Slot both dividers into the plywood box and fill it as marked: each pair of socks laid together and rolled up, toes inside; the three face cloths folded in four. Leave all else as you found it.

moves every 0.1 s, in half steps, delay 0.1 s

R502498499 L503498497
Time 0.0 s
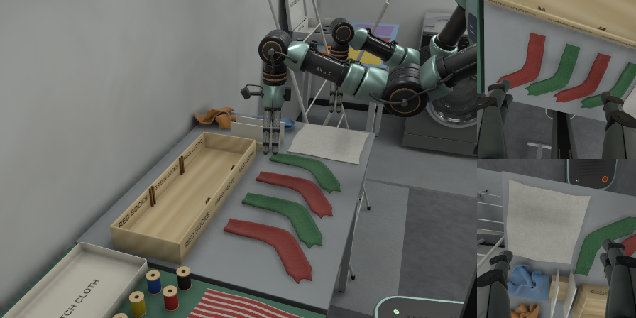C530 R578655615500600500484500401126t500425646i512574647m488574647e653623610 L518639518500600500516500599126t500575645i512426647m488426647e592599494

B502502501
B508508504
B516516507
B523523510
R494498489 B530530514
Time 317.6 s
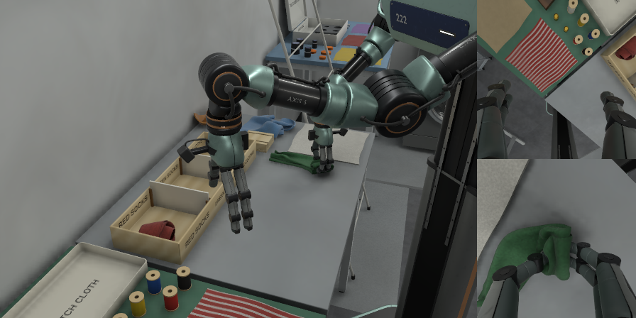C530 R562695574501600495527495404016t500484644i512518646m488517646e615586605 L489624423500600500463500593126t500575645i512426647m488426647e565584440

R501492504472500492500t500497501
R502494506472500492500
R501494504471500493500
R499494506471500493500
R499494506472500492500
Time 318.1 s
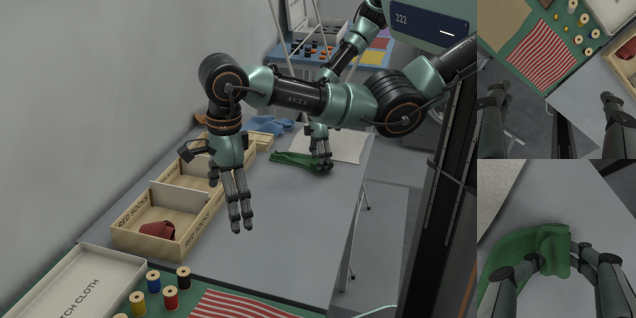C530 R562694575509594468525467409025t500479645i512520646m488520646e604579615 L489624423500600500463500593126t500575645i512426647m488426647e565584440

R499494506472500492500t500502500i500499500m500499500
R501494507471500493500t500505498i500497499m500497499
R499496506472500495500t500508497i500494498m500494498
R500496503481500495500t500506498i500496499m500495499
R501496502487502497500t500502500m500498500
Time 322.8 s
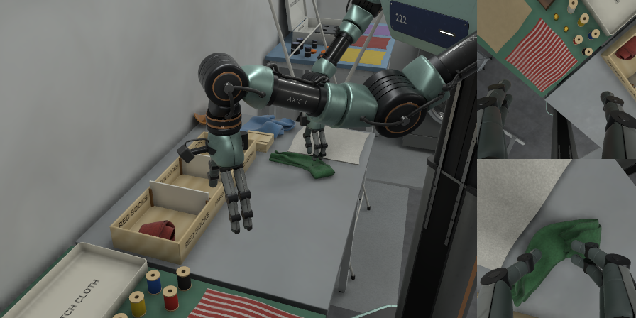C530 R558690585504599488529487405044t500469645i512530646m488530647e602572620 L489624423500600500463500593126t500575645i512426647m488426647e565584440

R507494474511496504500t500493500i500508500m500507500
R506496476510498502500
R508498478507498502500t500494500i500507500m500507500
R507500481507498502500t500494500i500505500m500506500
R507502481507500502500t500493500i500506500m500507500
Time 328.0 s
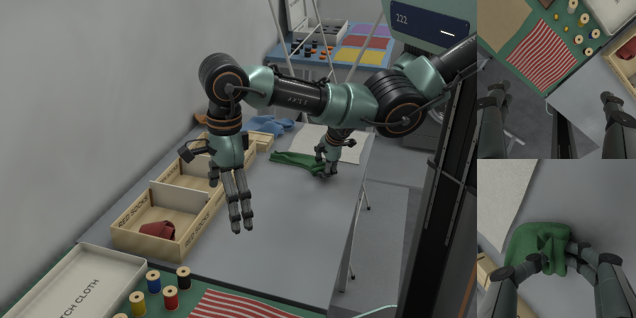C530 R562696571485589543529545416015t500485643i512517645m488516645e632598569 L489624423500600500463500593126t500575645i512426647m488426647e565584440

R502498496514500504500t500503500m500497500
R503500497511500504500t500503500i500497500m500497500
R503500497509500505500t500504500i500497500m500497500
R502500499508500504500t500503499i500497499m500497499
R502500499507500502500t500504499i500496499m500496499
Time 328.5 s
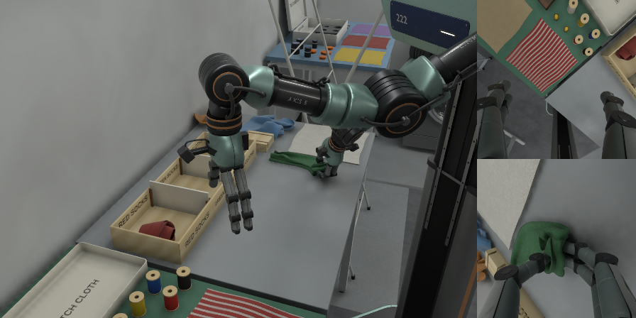C530 R562696570482584551527554420008t500488643i512514645m488513645e632599563 L489624423500600500463500593126t500575645i512426647m488426647e565584440

R503500500506500501500
R503500500504500502500i500497500
Rt500503499
Ri500497500m500497500
Rt500504499
hold
Ri500497499m500496499
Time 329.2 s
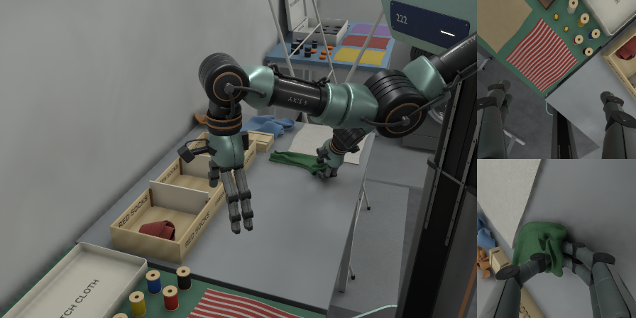C530 R562696570481582554527557422005t500489644i512511645m488511645e632599561 L490624423500600500463500593126t500575645i512426647m488426647e565584440

Rt500505499i500496499
hold
R501498502497500500500t500505498m500496499
R501496502494500499500
R501496504492500496500t500502499i500498500m500498500
R501498507489500496500t500495501i500504501m500504501
R499498508486500496500t500491501i500507501m500508501
R499496506486500496500
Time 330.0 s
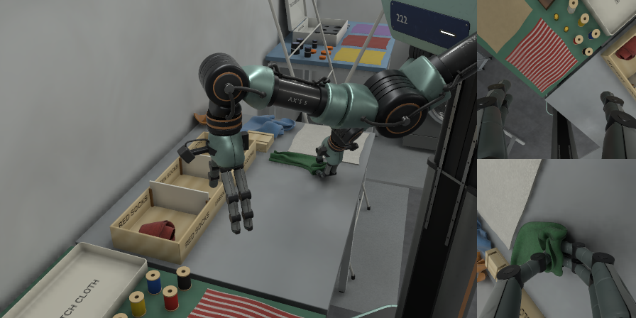C530 R562696571483586548528551418009t500487645i512513646m488513646e632598567 L490624423500600500463500593126t500575645i512426647m488426647e565584440

R499496506488500495500t500491501i500508500m500508500
R501496504489500496500t500495500i500505500m500505500
R500496503489500496500t500494500i500507500m500506500
R501498502490500498500
R503498503490500498500t500495500i500506500m500506500
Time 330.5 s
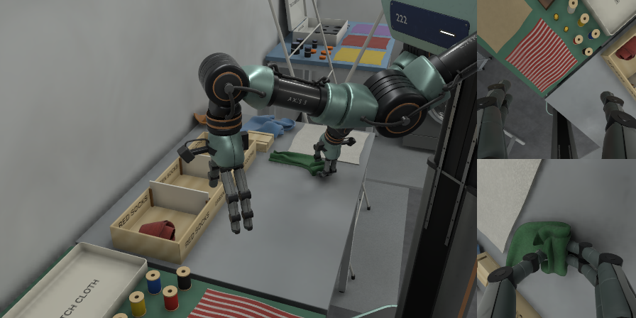C530 R562695572487592538530540413030t500476645i512523647m488523647e630597575 L490624423500600500463500593126t500575645i512426647m488426647e565584440

R501498504492500496500t500496500m500505500
R500498503492500496500t500495500i500505500m500505500
R500498503493500498500t500496500i500504500m500504500
R501498502493500498500t500495500i500505500m500505500
R501498502493500498500t500496500i500504500m500505500
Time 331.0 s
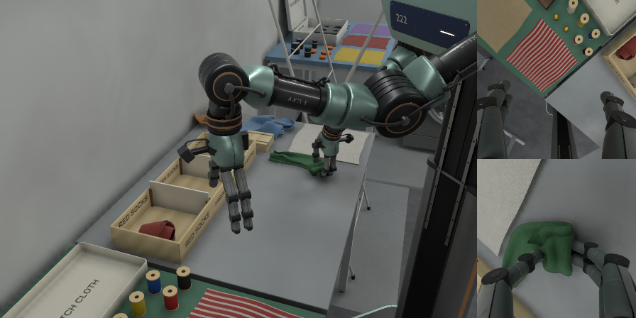C530 R562695572489594532531533411042t500470645i512529647m488529647e629595580 L489624423500600500463500593126t500575645i512426647m488426647e565584440

R501498502494500499500t500495500i500505500m500505500
R501496502496500498500t500496500i500505500m500504500
Rt500494500i500506500m500506500
hold
R502496499498500501500t500494500i500506500m500506500
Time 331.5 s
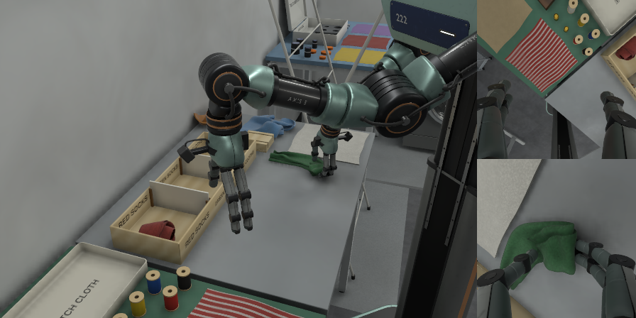C530 R562695573491596527531529409058t500462645i512537647m488537647e627595584 L489624423500600500463500593126t500575645i512426647m488426647e565584440

hold
R503496500t500495500i500505500m500505500
R503496500
hold
hold
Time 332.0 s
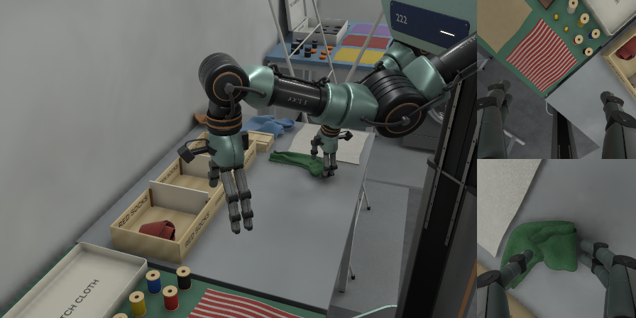C530 R562694573491596527531528409071t500455645i512543647m488544647e627594585 L489624423500600500463500593126t500575645i512426647m488426647e565584440

hold
R503498497503500500500t500501500i500499500m500499500
R505498493506500501500t500503500i500497500m500497500
R506498492508500504500t500504500
R508496491511500504500i500497500m500497500
R508496488511500504500t500502500
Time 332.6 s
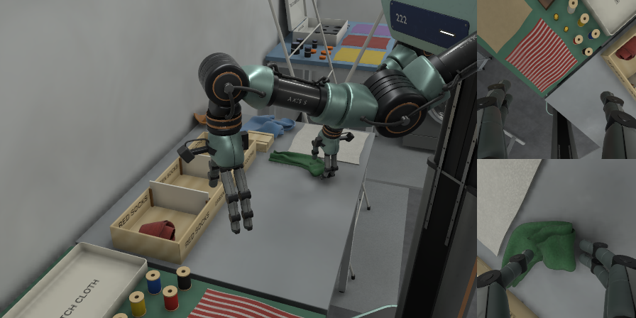C530 R562694572489594532530534411065t500458645i512541647m488541647e630595579 L489624423500600500463500593126t500575645i512426647m488426647e565584440

R505498488508500504500t500506500i500495500m500496500
R505500491501500502500t500505500i500495500m500495500
R505502493496500498500t500505500i500495500m500495500
R506504495492500496500t500504500i500495500m500495500
R505506496487500497500t500502500i500499500m500499500
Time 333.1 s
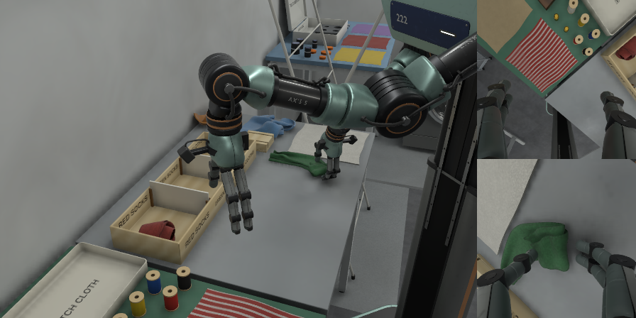C530 R563694569489594533530535411055t500464645i512536647m488536647e631596575 L490624423500600500463500593126t500575645i512426647m488426647e565584440

R503506497483500496500t500505499i500496499m500496499
R503506500478500492500t500505500i500495500m500495500
R501506502478500492500m500495500
R501506502482500494500t500501500i500499500m500498500
Rt500505499i500496499m500496499
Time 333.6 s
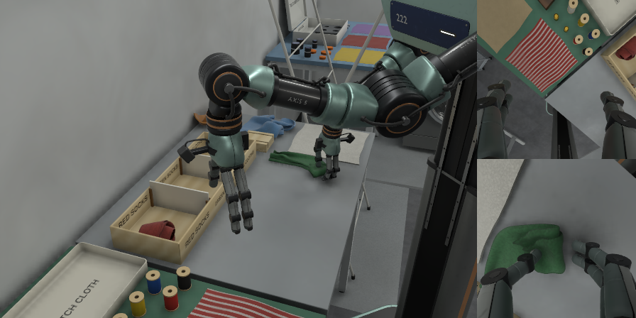C530 R564697569495599516532517407043t500470645i512530647m488530647e626594587 L489624423500600500463500593126t500575645i512426647m488426647e565584440

R503500500500500500500t500504500i500495500m500495500
R503500497504500502500
R503498497505500503500t500503501i500496501m500496501
R502498499507500502500t500504500i500496500m500495500
R503500500507500502500t500502500i500498500m500498500
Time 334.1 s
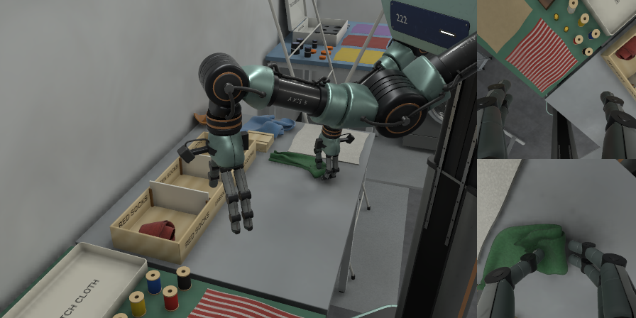C530 R564697568494598518532519407033t500475645i512525647m488525647e627594586 L490624423500600500463500593126t500575645i512426647m488426647e565584440

R501500502508500504500t500506499i500495499m500495499
R501498502510500502500t500505500i500495500m500495500
R500498503511500504500
R501498504512500505500t500504500i500496500m500496500
R501500504512500505500t500504500i500495500m500495500
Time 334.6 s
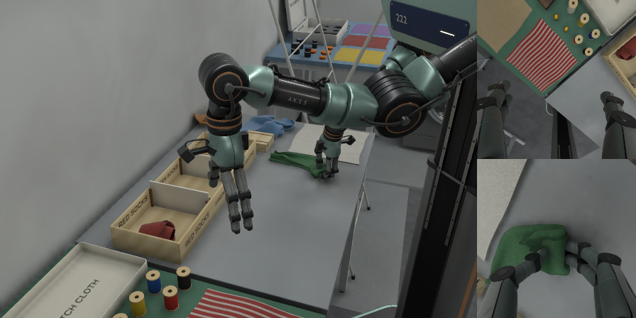C530 R564697569491596526531528409021t500481645i512519646m488519647e629595581 L489624423500600500463500593126t500575645i512426647m488426647e565584440

R500498503514500504500t500504500m500495500
R500498503518500506500t500504500i500496500m500495500
R501498502521500506500t500502500i500499500m500498500
R501498502522500508500t500505499i500496499m500496499
R501498502523500509500t500508497i500493498m500494498
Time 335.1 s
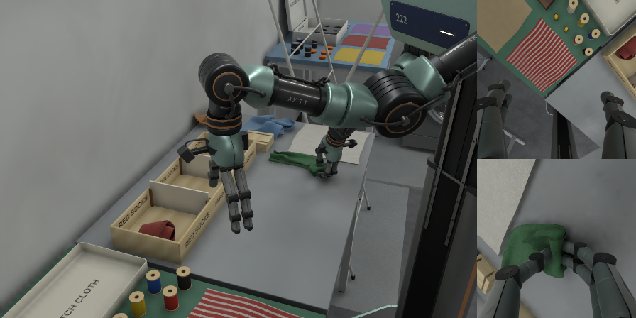C530 R563697571486589543529545416010t500486645i512514646m488513646e631598569 L489624423500600500463500593126t500575645i512426647m488426647e565584440

R503498500519500507500t500508497m500494498
R503498500514500504500i500495498m500495498
R501498502t500505498i500496499
Rm500496499
R501498502501500502500
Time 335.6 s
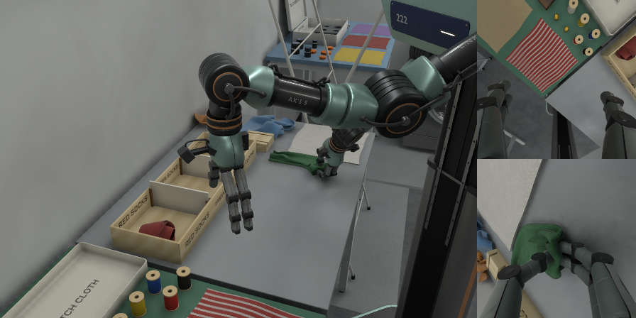C530 R563696571483584552527555421003t500490644i512510645m488509645e632599563 L490624423500600500463500593126t500575645i512426647m488426647e565584440

hold
Rt500506498i500496499
hold
R502500499
Rm500495499
Ri500495498m500495498
hold
R503498500
R501496502497500500500
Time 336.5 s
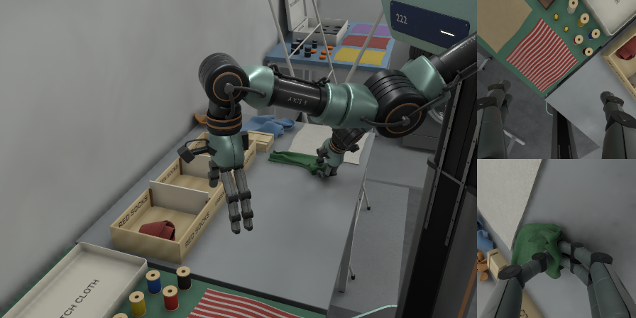C530 R563696571482583552527555421002t500490644i512509646m488509646e632599563 L490624423500600500463500593126t500575645i512426647m488426647e565584440

R501494502493498498500
R499488506488494495500
R496484508482492494500
R495480509478490492500
R493478511475488489500
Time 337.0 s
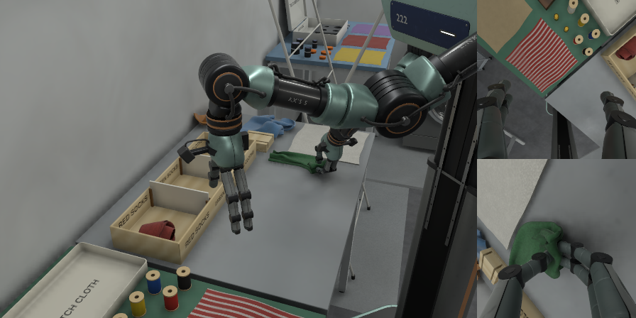C530 R562693572484590540534543416002t500490644i512509646m488509646e632595574 L490624423500600500463500593126t500575645i512426647m488426647e565584440

R493480511474488488500
R492480512473488489500
R492482512475488489500
R493486511477490488500
R493488511477488488500
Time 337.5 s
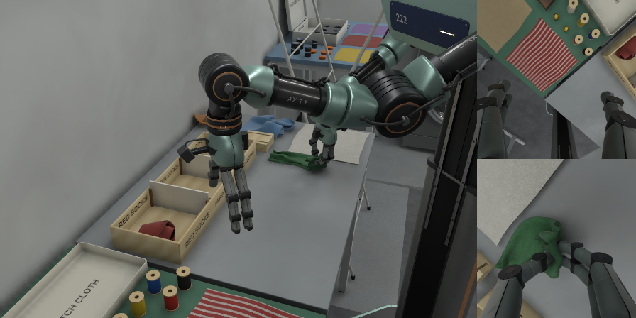C530 R560689575490598519546521414002t500490644i512509646m488509646e626589594 L489624423500600500463500593126t500575645i512426647m488426647e565584440

R490486513477486488500
R490486513476486486500t500506498
R492488515474486485500
R490490516477486485500
R489492515479486484500
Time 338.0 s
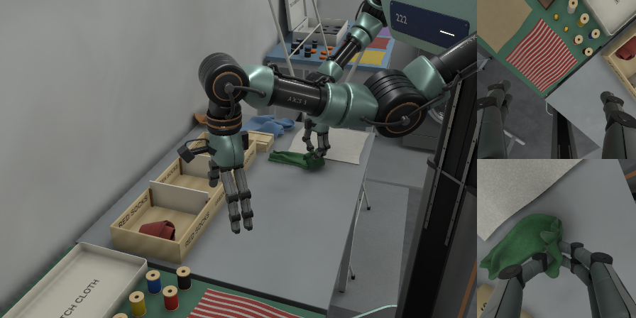C530 R557686578502600496558496418001t500491644i512509646m488509646e608578614 L489624423500600500463500593126t500575645i512426647m488426647e565584440

R489492515479486484500
R489494515482486484500
R489496515483486483500
R489498515485484482500
R487500513485484482500
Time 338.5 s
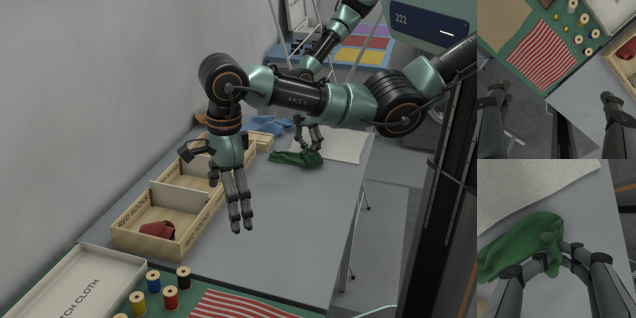C530 R554685582519596480566473430001t500491644i512509646m488509646e593573621 L489624423500600500463500593126t500575645i512426647m488426647e565584440

R487502513485484482500
R489504515485484482500
R489504515483484480500
R487504513482484481500
R487504513483484483500
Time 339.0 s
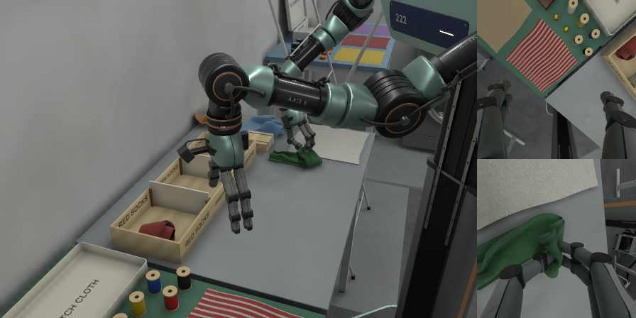C530 R550686586540587471568451446001t500491644i512509646m488509646e587581616 L489624423500600500463500593126t500575645i512426647m488426647e565584440

R489506512487484485500
R487512513487482485500
R487516513489482483500
R487518513490480482500
R489516509496482485500
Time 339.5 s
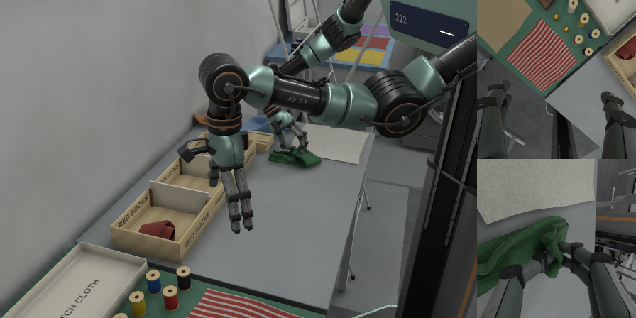C530 R546690590560574468565432466001t500491644i512509646m488509646e573596601 L489624423500600500463500593126t500575645i512426647m488426647e565584440

R492512506498488488500
R498506504499492493500
hold
hold
hold
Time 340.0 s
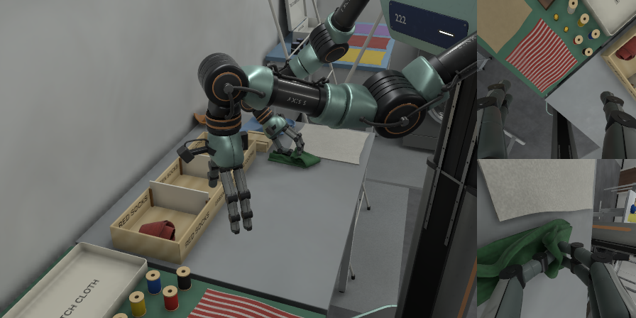C530 R545692591566569471563428472001t500491644i512509646m488509646e566600594 L489624423500600500463500593126t500575645i512426647m488426647e565584440

hold
R505498496
R509498495
R513498494
R515498493
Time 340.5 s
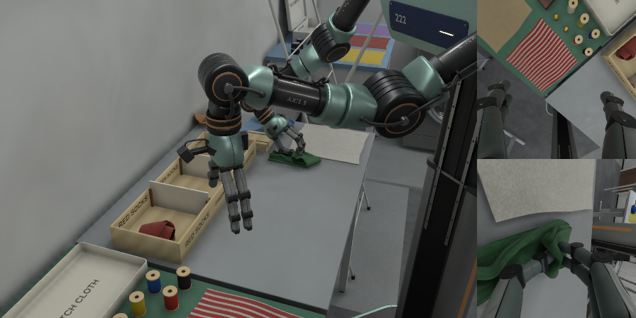C530 R546692591566569471563428472001t500491644i512509646m488509646e567600595 L489624423500600500463500593126t500575645i512426647m488426647e565584440

R513500494
R512500495
R506500498504500507500t500503499i500497499m500496499
R502500499507500515500t500499500i500501500m500501500
R498498501509500524500t500496501i500502501m500503501
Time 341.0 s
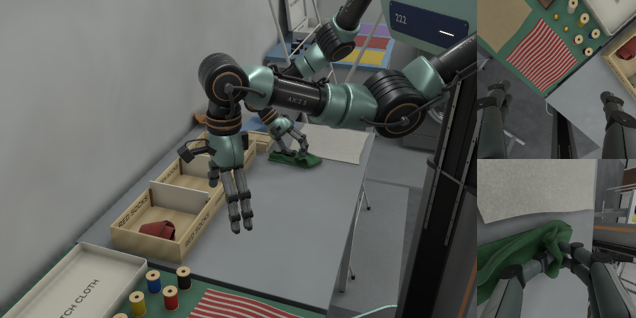C530 R548693590562574473567432470002t500491644i512510646m488510646e573599598 L489624423500600500463500593126t500575645i512426647m488426647e565584440

R498496501511498529500t500494501i500504501m500505501
R500496500514498533500t500494501i500504501
R499498498513500531500t500495500i500505500m500505500
R499498498510500525500i500503500m500503500
R497498500508500522500t500497500i500504500m500504500
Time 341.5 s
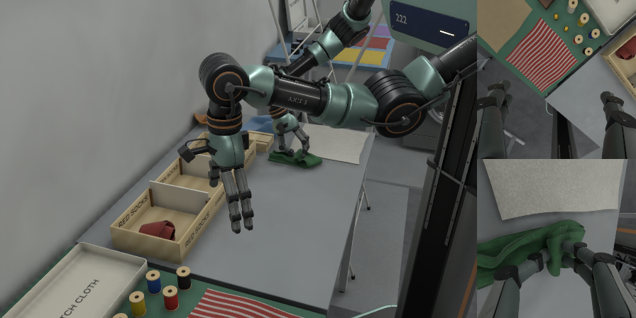C530 R547693590540590483583456464016t500483645i512516647m488516647e585590609 L490624423500600500463500593126t500575645i512426647m488426647e565584440

R497498503508500519500
R498498501507500518500t500496500i500504500m500504500
R498498501506500516500
R498498501507500515500t500497500i500503500m500503500
R500498500508500516500t500498500i500503500m500503500
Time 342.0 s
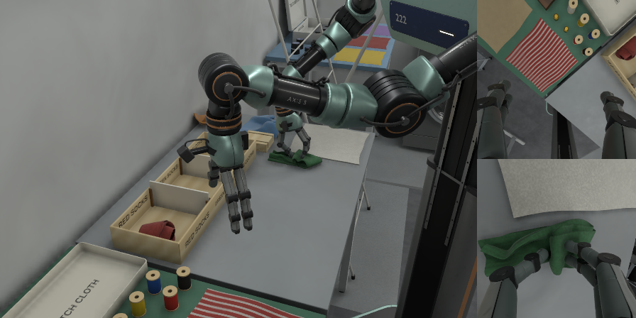C530 R545693591527596489588471462024t500479645i512520647m488520647e588586613 L489624423500600500463500593126t500575645i512426647m488426647e565584440

R502498499508500519500t500497500i500503500m500503500
R504496499509500524500t500498500
R506494498511500529500t500498500i500502500m500502500
R506492498514500533500
R507490496513500531500t500499500
